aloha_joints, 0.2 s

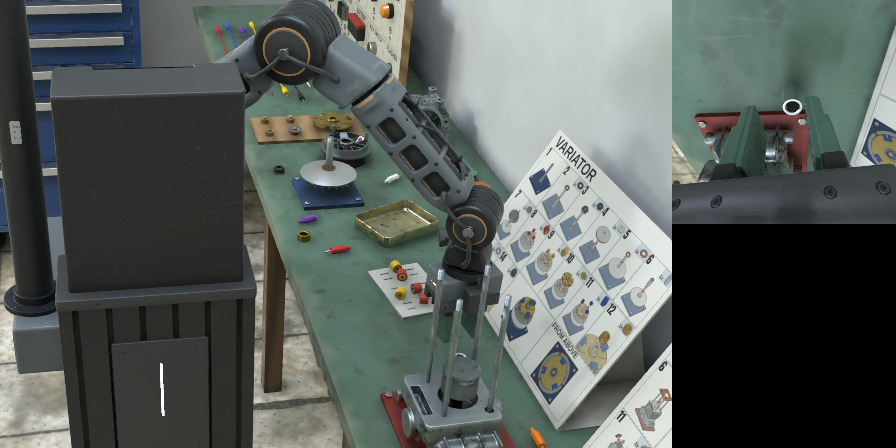R joints 119 41 94 1 47 50, -179 -430 82, 3 2 -100, 16 -99 -1, 36. Torso joints 483. Base. Camera -1316 40 946, 84 -21 -50, -21 -98 6
[2.084, 0.714, 1.634, 0.025, 0.822, 0.880, 0.38, 0.483, 0.000, 0.000, 0.000]

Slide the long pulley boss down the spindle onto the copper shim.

[2.090, 0.743, 1.599, -0.004, 0.806, 1.016, 0.38, 0.483, 0.000, 0.000, 0.000]
